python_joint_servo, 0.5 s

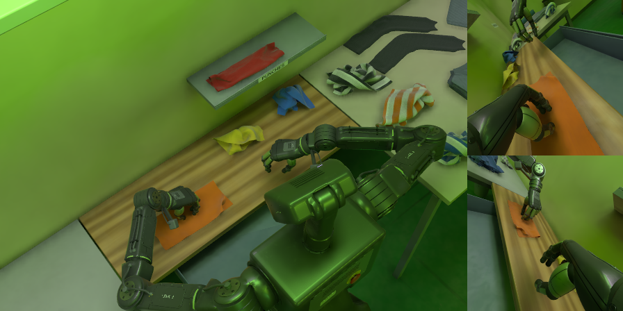R joints 20 73 -37 128 65 -39 3, 396 -208 889, 14 14 -98, 69 69 20, 34, tips 15 22 124, 24 71 125, 6 72 125, -10 40 66, -21 39 60. L joints 54 34 -64 82 92 -66 -57, 484 91 817, 0 -3 -100, 1 100 -3, 22, tips 15 -25 125, 24 -61 126, 6 -64 126, -10 -40 66, -22 -39 60. Torso joints 417. Base. Camera -325 439 2433, 46 -31 -83, -62 -78 -5
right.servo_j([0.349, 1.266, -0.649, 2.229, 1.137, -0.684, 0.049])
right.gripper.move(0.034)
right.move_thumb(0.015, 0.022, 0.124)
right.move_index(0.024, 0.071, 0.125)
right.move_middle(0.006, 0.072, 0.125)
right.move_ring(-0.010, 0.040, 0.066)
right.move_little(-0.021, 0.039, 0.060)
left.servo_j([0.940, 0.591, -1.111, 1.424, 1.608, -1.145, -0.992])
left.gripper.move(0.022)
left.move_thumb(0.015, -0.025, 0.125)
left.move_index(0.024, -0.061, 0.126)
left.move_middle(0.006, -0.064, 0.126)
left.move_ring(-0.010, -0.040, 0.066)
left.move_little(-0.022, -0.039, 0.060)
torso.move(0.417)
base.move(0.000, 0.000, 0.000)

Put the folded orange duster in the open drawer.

right.move_little(-0.021, 0.039, 0.059)
left.servo_j([0.936, 0.591, -1.110, 1.420, 1.612, -1.142, -0.999])
left.gripper.move(0.000)
left.move_thumb(0.015, -0.036, 0.124)
left.move_index(0.024, -0.048, 0.125)
left.move_middle(0.006, -0.053, 0.125)
left.move_little(-0.021, -0.039, 0.060)
